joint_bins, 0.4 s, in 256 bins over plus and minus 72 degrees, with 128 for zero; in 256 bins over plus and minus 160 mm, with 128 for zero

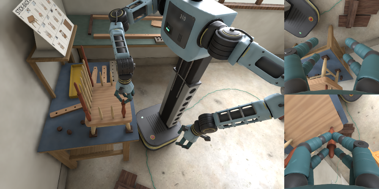R joints 74 -2 -95 76 -104 82 125, 415 94 988, 0 0 -100, -71 71 0, 0, tips 19 -6 131, 19 7 130, -19 12 131, -19 -13 131. L joints 86 111 -146 124 -128 32 73, 198 381 864, 15 -15 -98, 71 71 0, 50, tips 19 33 131, 19 -33 131, -19 -33 131, -19 33 131. Torso joints 844. Base. Camera 580 531 1595, -33 -54 -77, -90 43 9

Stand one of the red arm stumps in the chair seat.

127 128 128 127 128 127 128 0 128 128 128 128 128 128 128 128 128 128 128 128 128 128 128 128 128 128 128 113 128 128 128 128 128 128 128 128 128 128 128 128 128 128 128 128
